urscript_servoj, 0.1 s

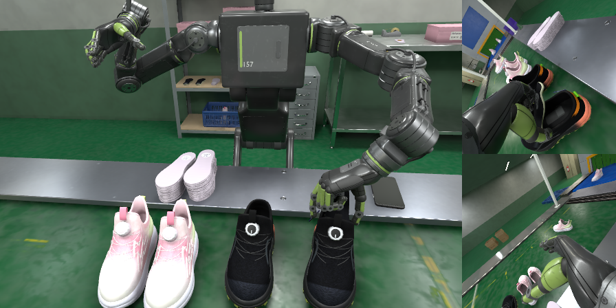R joints -2 61 47 144 -118 83 -71, 395 -346 395, 72 56 -41, 60 -80 -5, 96, tips 15 -12 123, 21 106 124, 4 106 125, -13 107 122, -28 104 102. L joints 79 28 -86 46 123 -72 -95, 603 176 86, 15 -4 -99, 17 99 -2, 47, tips 15 -5 124, 14 -89 125, 6 -44 74, -10 -40 66, -21 -39 59. Torso joints 397. Camera 1147 40 513, -88 -13 -46, -13 99 -3
servoj([-0.0274, 1.0724, 0.8208, 2.5087, -2.0642, 1.4548, -1.2478]) # right
rq_move(0) # right
set_thumb([0.015, -0.012, 0.123]) # right
set_index([0.021, 0.106, 0.124]) # right
set_middle([0.004, 0.106, 0.125]) # right
set_ring([-0.013, 0.107, 0.122]) # right
set_little([-0.028, 0.104, 0.102]) # right
servoj([1.3717, 0.4968, -1.5040, 0.7975, 2.1392, -1.2543, -1.6500]) # left
rq_move(131) # left
set_thumb([0.015, -0.005, 0.124]) # left
set_index([0.014, -0.089, 0.125]) # left
set_middle([0.006, -0.044, 0.074]) # left
set_ring([-0.010, -0.040, 0.066]) # left
set_little([-0.021, -0.039, 0.059]) # left
set_torso([0.397])

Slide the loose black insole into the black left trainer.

servoj([1.3972, 0.4986, -1.5114, 0.8037, 2.1384, -1.3046, -1.5924]) # left
rq_move(136) # left
set_thumb([0.015, -0.006, 0.124]) # left
set_index([0.015, -0.087, 0.125]) # left
set_middle([0.006, -0.044, 0.075]) # left
